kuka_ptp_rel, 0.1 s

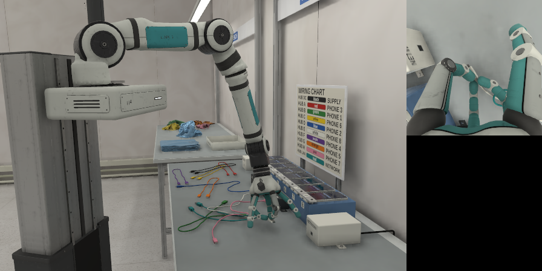R joints -44 78 83 -44 28 -43, 487 301 890, 20 -26 -94, -58 74 -33, 9, tips 0 -11 130, 93 -30 143, 10 10 132, -9 10 132, -94 -31 143. Torso joints 994. Base. Camera 586 -832 1366, -27 95 -16, 96 27 -3

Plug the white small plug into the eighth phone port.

PTP_REL {A1 -0.44, A2 -0.86, A3 0.98, A4 -2.26, A5 -0.05, A6 0.63}
GRIP(6.1)
